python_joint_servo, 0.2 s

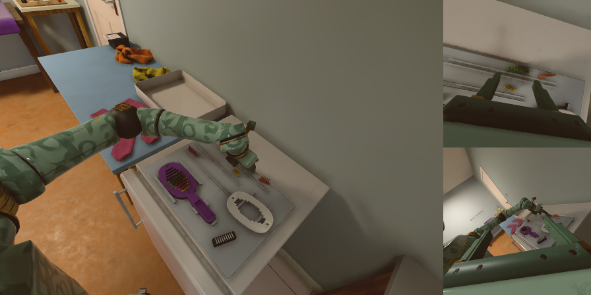R joints 21 56 20 128 -70 70 -29, 385 -196 335, 31 95 -5, 87 -30 -39, 110. L joints 89 33 -81 81 -152 94 31, 650 246 63, 45 9 -89, 19 -98 0, 68. Torso joints 277. Camera 300 -51 613, 42 53 -74, 84 -54 10
right.servo_j([0.370, 0.978, 0.347, 2.228, -1.229, 1.221, -0.509])
right.gripper.move(0.110)
left.servo_j([1.552, 0.584, -1.412, 1.419, -2.647, 1.640, 0.546])
left.gripper.move(0.068)
torso.move(0.277)

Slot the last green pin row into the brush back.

right.servo_j([0.375, 0.979, 0.345, 2.227, -1.227, 1.222, -0.509])
left.servo_j([1.579, 0.557, -1.453, 1.384, -2.639, 1.629, 0.590])
